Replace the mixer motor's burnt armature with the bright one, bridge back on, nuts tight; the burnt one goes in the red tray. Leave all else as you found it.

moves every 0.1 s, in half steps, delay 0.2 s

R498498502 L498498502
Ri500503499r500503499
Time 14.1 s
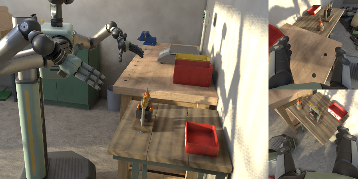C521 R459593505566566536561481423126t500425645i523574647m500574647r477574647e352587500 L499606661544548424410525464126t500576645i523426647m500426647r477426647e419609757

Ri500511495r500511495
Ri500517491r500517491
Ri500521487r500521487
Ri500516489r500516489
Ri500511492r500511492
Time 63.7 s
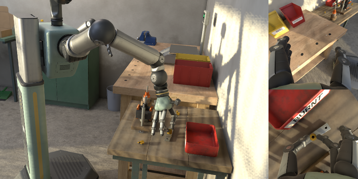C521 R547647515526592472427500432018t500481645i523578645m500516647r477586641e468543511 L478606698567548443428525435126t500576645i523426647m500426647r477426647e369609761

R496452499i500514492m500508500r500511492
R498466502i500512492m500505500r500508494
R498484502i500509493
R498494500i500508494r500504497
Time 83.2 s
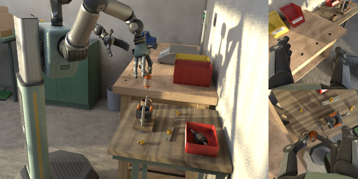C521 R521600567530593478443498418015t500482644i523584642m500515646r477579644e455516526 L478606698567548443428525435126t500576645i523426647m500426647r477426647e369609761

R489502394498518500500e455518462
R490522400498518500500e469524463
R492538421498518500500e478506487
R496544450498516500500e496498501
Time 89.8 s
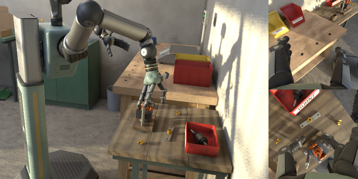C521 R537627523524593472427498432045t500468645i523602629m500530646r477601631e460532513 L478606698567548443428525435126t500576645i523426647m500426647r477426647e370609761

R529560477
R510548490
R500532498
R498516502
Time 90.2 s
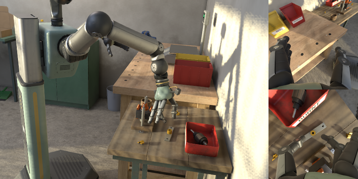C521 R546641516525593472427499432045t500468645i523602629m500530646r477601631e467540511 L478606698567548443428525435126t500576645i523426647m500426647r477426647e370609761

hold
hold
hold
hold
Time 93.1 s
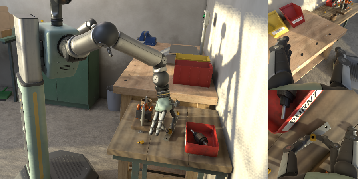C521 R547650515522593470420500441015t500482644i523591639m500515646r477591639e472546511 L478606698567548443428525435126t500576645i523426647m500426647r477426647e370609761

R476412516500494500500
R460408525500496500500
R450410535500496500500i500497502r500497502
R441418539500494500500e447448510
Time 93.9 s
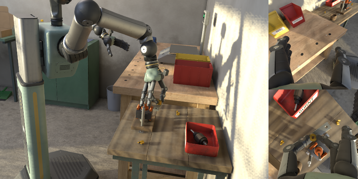C521 R527615530525593472425500434015t500482644i523583643m500515646r477585642e451526514 L478606698567548443428525435126t500576645i523426647m500426647r477426647e370609761

R450482537500496500500i500496502r500497501
R467498522502496502500i500494503r500495502
R481506512
Rr500495502
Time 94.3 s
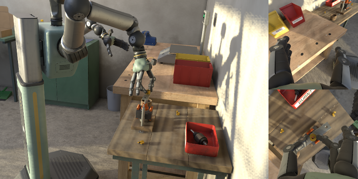C521 R519612536526593472427500432015t500482644i523581644m500515646r477582643e444523514 L478606698567548443428525435126t500576645i523426647m500426647r477426647e370609761

R498500502
hold
hold
hold
hold
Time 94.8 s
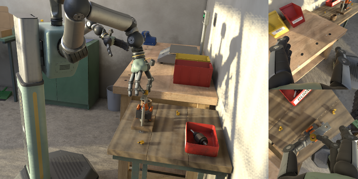C521 R518613537525593473427500432015t500482644i523578645m500515646r477578645e444523514 L478606698567548443428525435126t500576645i523426647m500426647r477426647e370609761

hold
R498504498498490500500
R498508498498484500500
R498510498498488500500
R498512500
R498514500
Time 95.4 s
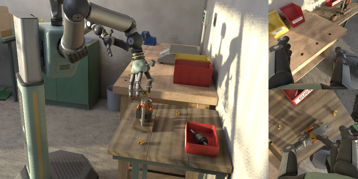C521 R518614537527593474432499427015t500482644i523578645m500515646r477578645e443524513 L478606698567548443428525435126t500576645i523426647m500426647r477426647e370609761

R498516500
R496516499
R496514499
R498514500
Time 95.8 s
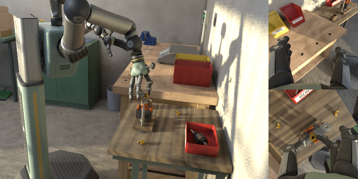C521 R518618537528592474433499426015t500482644i523578645m500515646r477578645e445525512 L478606698567548443428525435126t500576645i523426647m500426647r477426647e370609761

R498516500
R498516500
R498512500
R498506500
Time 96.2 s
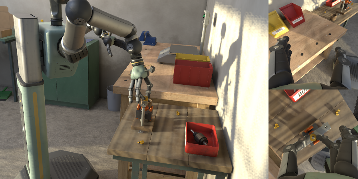C521 R518622537527592474433499426015t500482644i523578645m500515646r477578645e447527512 L478606698567548443428525435126t500576645i523426647m500426647r477426647e370609761

hold
hold
Rt500508497m500488495
Rt500501500m500499500
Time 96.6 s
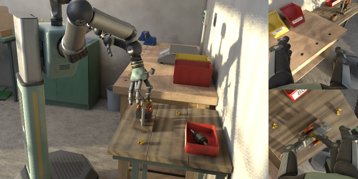C521 R518623537528592474433499426016t500482644i523578645m500515646r477578645e447527511 L478606698567548443428525435126t500576645i523426647m500426647r477426647e370609761

R498496500t500499500m500501500
R498490500
R498482500t500499500
R498474500t500499500m500500499
R498470500t500495500i500502499m500505500r500502499
R498472500t500493500i500513493m500508500r500512494
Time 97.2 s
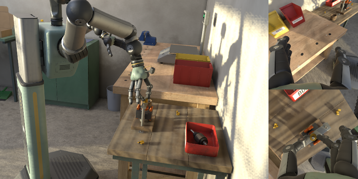C521 R518621537528592474433499426018t500481645i523578645m500517646r477578645e446526512 L478606698567548443428525435126t500576645i523426647m500426647r477426647e370609761

R498478500i500514492r500514492
R498486500i500514492r500516490
Ri500513491r500514490
Ri500510492r500511492
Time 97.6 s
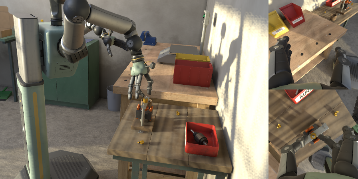C521 R518616537528592474433499426031t500475645i523590639m500523646r477589639e444524513 L478606698567548443428525435126t500576645i523426647m500426647r477426647e370609761

hold
Ri500504497
hold
Rr500501499
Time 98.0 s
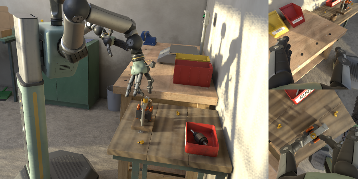C521 R518615537528592474433499426033t500474645i523599632m500524646r477602630e444524513 L478606698567548443428525435126t500576645i523426647m500426647r477426647e370609761

R502492502502502500500t500503500m500498500
R513480509507508504500t500502500m500497500
R534478525511514506500t500507498i500496503m500489497r500496503
R561490543513520509500t500501500i500500499m500499500r500501500
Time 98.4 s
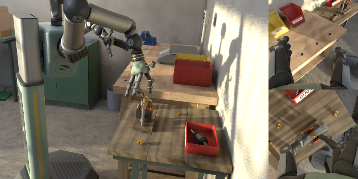C521 R519614537527593475432499427031t500475645i523602629m500524646r477602629e445524513 L478606698567548443428525435126t500576645i523426647m500426647r477426647e370609761

R580506557514522511500t500504499i500500501m500495499r500500501
R589520563514522511500t500499501i500503498m500504502r500502499
R586530560514520511500
R584538560512520511500
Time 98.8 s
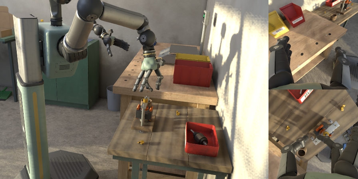C521 R533614547516597481422501438023t500478644i523601630m500518645r477603629e465524523 L478606698567548443428525435126t500576645i523426647m500426647r477426647e370609761

R580546559512520511500
R576556556512520511500
R570566549510520510500
R559576543510520510500
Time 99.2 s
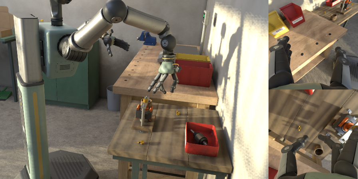C521 R552623560504599488413498451027t500477645i523603629m500521647r477602629e486529540 L478606698567548443428525435126t500576645i523426647m500426647r477426647e369609761

R545578532510520510500
R525570517507516507500
R509554506505510505500
R502532500
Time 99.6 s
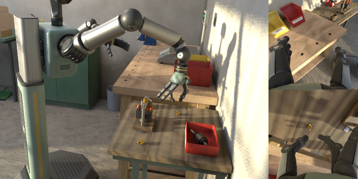C521 R564639568494600495407493465027t500477645i523603629m500521647r477602629e500540551 L478606698567548443428525435126t500576645i523426647m500426647r477426647e369609761

R498516500
hold
R496500499500502500500
hold
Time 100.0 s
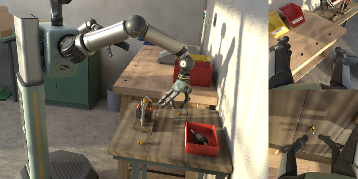C521 R565646569492600497406492468027t500477645i523603629m500521647r477602629e501543551 L478606698567548443428525435126t500576645i523426647m500426647r477426647e369609761

hold
R498496500
hold
hold
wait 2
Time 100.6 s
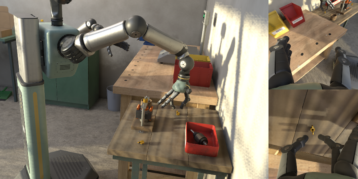C521 R565646569492600497406492468027t500477645i523603629m500521647r477602629e501543551 L478606698567548443428525435126t500576645i523426647m500426647r477426647e369609761

hold
R496506499t500503500m500497500
R494514499t500505500m500495500
R494520499m500495500
R498522500t500504500m500495500
R498520500t500504500m500495500
R496514499t500504500m500495500
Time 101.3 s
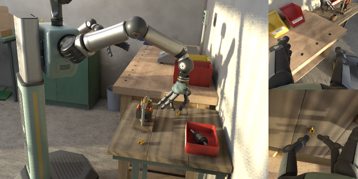C521 R564650569492600497406492468019t500481645i523603629m500517647r477602629e502545551 L478606698567548443428525435126t500576645i523426647m500426647r477426647e369609761

Rt500504500m500495500
R498500500t500504500m500495500
Rt500504500m500495500
Rt500504500m500495500
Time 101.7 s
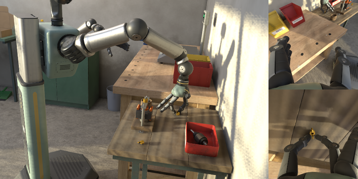C521 R564653569492600497406492468009t500485645i523603629m500511647r477602629e503546551 L478606698567548443428525435126t500576645i523426647m500426647r477426647e369609761

Rt500504500m500495500
Rt500504500
Rt500502499i500499501m500495498
Rt500505498i500497503m500490495r500498502
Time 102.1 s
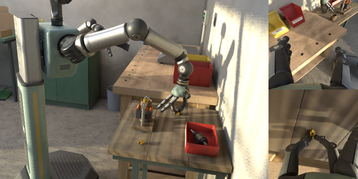C521 R564653569492600497406492468001t500488645i523603629m500507647r477602629e503546551 L478606698567548443428525435126t500576645i523426647m500426647r477426647e369609761

Rt500507496i500493506m500486492r500494505
Ri500492506m500488493r500493506
Rt500509496i500493506m500487494r500493505
Ri500494505r500494505
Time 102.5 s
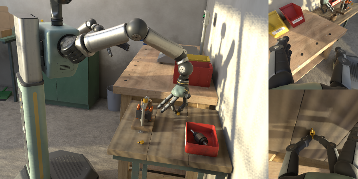C521 R564653569492600497406492468000t500489645i523599633m500506646r477599632e503547551 L478606698567548443428525435126t500576645i523426647m500426647r477426647e369609761

R498494500i500493504r500493505
R498482500t500508497r500493504
R496464499500502500500
R490436498500504500500i500502499r500495503
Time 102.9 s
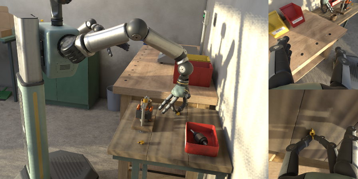C521 R564652568492600497406492468000t500489644i523589640m500506646r477591639e502546551 L478606698567548443428525435126t500576645i523426647m500426647r477426647e369609761

R482414496500504500500r500493504
R467404491500504500500
R450406484500506500500
R435416477500506500500
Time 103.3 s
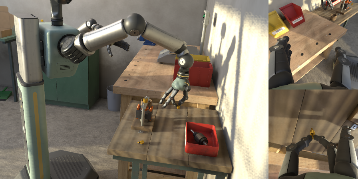C521 R562638568492600498405492471000t500489644i523587641m500506646r477583643e496537548 L478606698567548443428525435126t500576645i523426647m500426647r477426647e369609761

R424428474500506500500
R412446470500506502500e435466446
R405458466500506502500e430470445
R402472468498506502500e425472448
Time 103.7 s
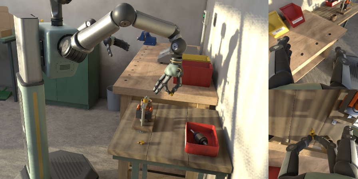C521 R547621564493600498403493475000t500489644i523588640m500506646r477581644e482528535 L478606698567548443428525435126t500576645i523426647m500426647r477426647e369609761

R402486468500506502500e427482448
R416496471500506502500e437492457
R435504479e450488476
R460510488500504502500e471490490
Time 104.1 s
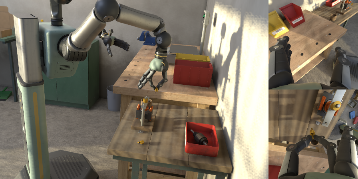C521 R527616557493600499403492479000t500489644i523588640m500506646r477580644e466524523 L478606698567548443428525435126t500576645i523426647m500426647r477426647e370609761

R481512494e493498494
R492510498
hold
R498498500
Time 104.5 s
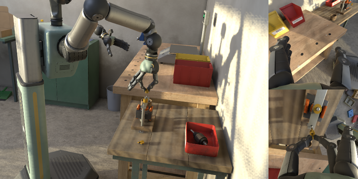C521 R520619555492600499402492481000t500489644i523588640m500506646r477580644e462523521 L478606698567548443428525435126t500576645i523426647m500426647r477426647e370609761

hold
hold
hold
hold
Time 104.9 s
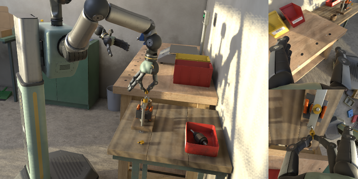C521 R520619555492600499402491481000t500489644i523588640m500506646r477580644e462523521 L478606698567548443428525435126t500576645i523426647m500426647r477426647e369609761

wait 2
R499502494498500500500
R500504488494500501500
R500506490
R501508494498500502500
R499510496
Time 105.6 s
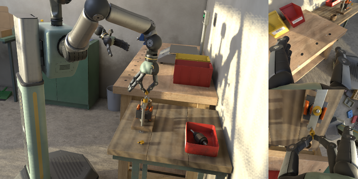C521 R520620553491600496402490481000t500489644i523588640m500506646r477580644e463523522 L478606698567548443428525435126t500576645i523426647m500426647r477426647e369609761

R498510498
R496508499
R496506499
hold
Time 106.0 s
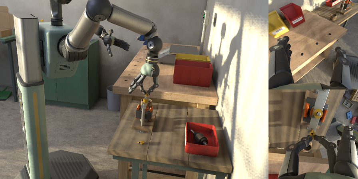C521 R520622553490599496402490481000t500489644i523588640m500506646r477580644e464524522 L478606698567548443428525435126t500576645i523426647m500426647r477426647e369609761

hold
R498500500498500500500t500506498m500490496r500499500
Rt500502499m500497499
Rt500499500m500501500r500501500
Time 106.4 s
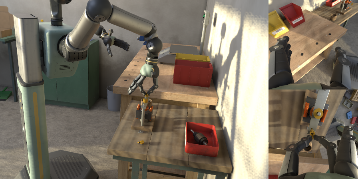C521 R520623553490599495402490481000t500489644i523588640m500506647r477580645e464524522 L478606698567548443428525435126t500576645i523426647m500426647r477426647e369609761

Rr500501500
R498500500t500499500
R498498498500500498500t500499500m500501500
R497494487504500489500t500497500m500503500
R495492476510500480500t500493500i500505497m500509499r500507496
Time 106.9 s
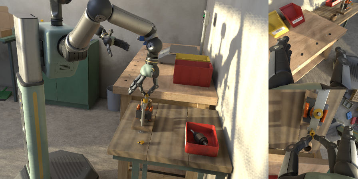C521 R520623552491599495402490481003t500487645i523588640m500508647r477581644e464524522 L478606698567548443428525435126t500576645i523426647m500426647r477426647e369609761

R493494472509500486500t500489500i500506496m500513499r500512493
R493498474t500487500i500511491m500514499r500513492
R489500475t500489499i500509493m500508500r500511492
R480498478t500495499i500508493m500502500r500508494
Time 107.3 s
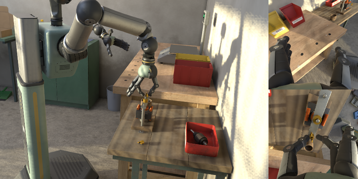C521 R519622547500600500402500481025t500477645i523594637m500520646r477591639e455527515 L478606698567548443428525435126t500576645i523426647m500426647r477426647e369609761

R465498483t500501500i500505496r500508493
R455498493t500504500r500506495
R458498516t500506500i500503497r500503497
R470500537500500500500t500507500i500502498r500504496
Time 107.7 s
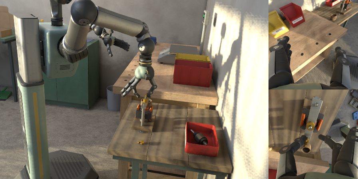C521 R513622544500600500402500481034t500471645i523601631m500522646r477599632e448527512 L478606698567548443428525435126t500576645i523426647m500426647r477426647e369609761

R498500551t500507500
R523500546t500504500i500503497r500503497
R543500521r500502498
R547500491
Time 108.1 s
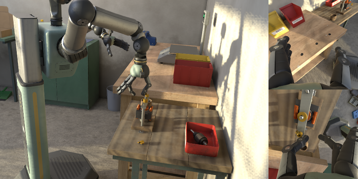C521 R512622552500600499402500481024t500480645i523600631m500522646r477600632e452527513 L478606698567548443428525435126t500576645i523426647m500426647r477426647e370609761

R530498465t500497500
R504498450t500496501
R475500454t500496500r500503498
R453500472t500498500
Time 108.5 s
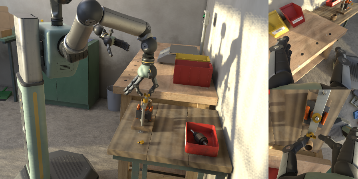C521 R519622547500600500402500481027t500478645i523601631m500522646r477599633e454527514 L478606699567548443428525435126t500576645i523426647m500426647r477426647e369609761

R448498504r500504496
R459498530
R487500546500500500500t500503499
R515500548t500503499
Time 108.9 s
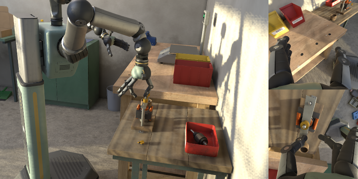C521 R510622546501600500402501482030t500474645i523601631m500522646r477602630e447527511 L478606698567548443428525435126t500576645i523426647m500426647r477426647e370609761

R539500530
R549500502
R536500473
R513498454t500497501
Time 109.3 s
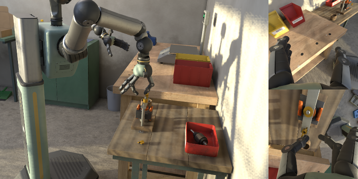C521 R517623552500600500402500481025t500479644i523601631m500522646r477603629e456528514 L478606699567548443428525435126t500576645i523426647m500426647r477426647e370609761

R485498452
R460498465
R450498494
R455498521
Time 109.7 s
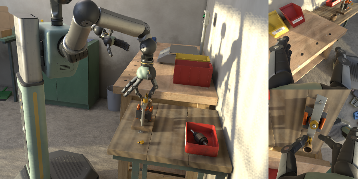C521 R516623544501600500402501481031t500474645i523601631m500522646r477603629e450528512 L478606698567548443428525435126t500576645i523426647m500426647r477426647e369609761

R477500542t500503500
R504500550t500503500
R531500537t500502500
R546500513
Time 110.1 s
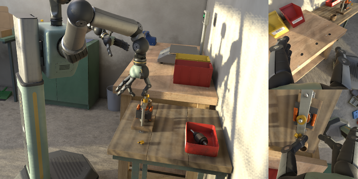C521 R511623551501600500402501482027t500477645i523601631m500522646r477603629e450528512 L478606698567548443428525435126t500576645i523426647m500426647r477426647e370609761

R542500484
R526498460
R495498452t500497501
R468498457
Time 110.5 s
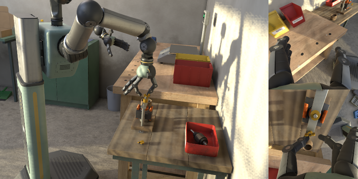C521 R519623549500600500402500481026t500478645i523601631m500522646r477603629e456528514 L478606699567548443428525435126t500576645i523426647m500426647r477426647e369609761

R453498482t500499500
R449500510t500501499
R466500536e495494503
R492498549t500503499
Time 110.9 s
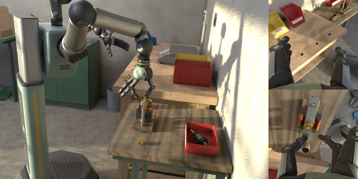C521 R512623545501600500402501482031t500474646i523601631m500522646r477603629e448528511 L478606698567548443428525435126t500576645i523426647m500426647r477426647e369609761

R522500543t500503499
R541500527
R544500493t500499500
R535500466
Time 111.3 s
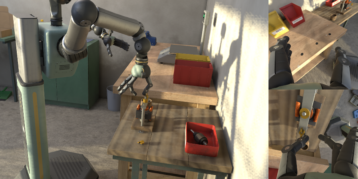C521 R515623553500600500402500482025t500479644i523601631m500522646r477603629e454528514 L478606699567548443428525435126t500576645i523426647m500426647r477426647e370609761

R511498457t500497501
R486498458t500497501
R473498472t500498501
R468498487
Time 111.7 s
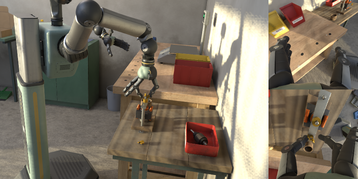C521 R518623546501600500402501481029t500475645i523601631m500522646r477603629e453528513 L478606698567548443428525435126t500576645i523426647m500426647r477426647e369609761

R470500498
R473500505t500506499
R476500507t500508498
R480500510t500510498
